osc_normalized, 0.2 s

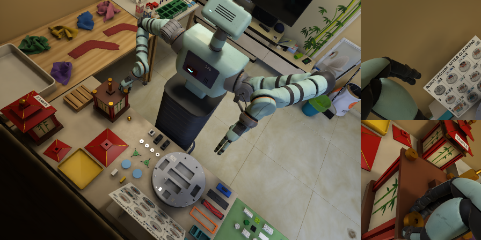R 221 -348 194, 0 0 -100, 87 -48 0, 18, tips 15 23 104, 20 53 106, 6 54 105. L 364 293 640, 1 0 -100, -100 -1 -1, 81, tips 13 10 103, 18 -89 104, 3 -90 105. Base. Camera 816 235 1320, -51 -15 -85, -59 77 22

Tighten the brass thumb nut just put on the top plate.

[0.004, 0.001, 0.001, 0.000, 0.004, 0.047, 0.55, 0.000, -0.057, 0.013, 0.006, 0.039, 0.007, 0.000, 0.026, 0.007, -0.003, 0.000, 0.001, 0.000, 0.000, 0.000, -1.00, 0.000, 0.000, 0.000, 0.000, 0.000, 0.000, 0.000, 0.000, 0.000, 0.000, 0.000, 0.000]
